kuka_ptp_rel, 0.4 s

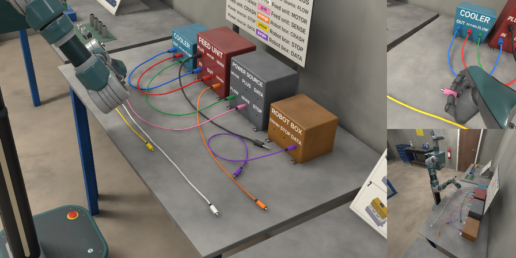R joints 27 26 -82 110 -1 -63 96, 357 118 27, -9 42 -90, 100 3 -9, 1, tips 17 35 106, 19 58 107, 7 44 64, -10 41 57, -22 41 52. Torso joints 808. Base. Camera -196 -1547 989, 39 72 -57, 88 -48 0

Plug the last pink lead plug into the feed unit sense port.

PTP_REL {A1 0.52, A2 2.84, A3 8.82, A4 6.40, A5 3.44, A6 -13.98, A7 8.14}
GRIP(0.0)
SET_thumb({thumb_x 2.0, thumb_y 6.7, thumb_z -4.5})
SET_index({index_x 1.5, index_y -5.5, index_z -3.7})
SET_ring({ring_x -0.8, ring_y 1.9, ring_z -1.8})
SET_torso({t1 -1.4})
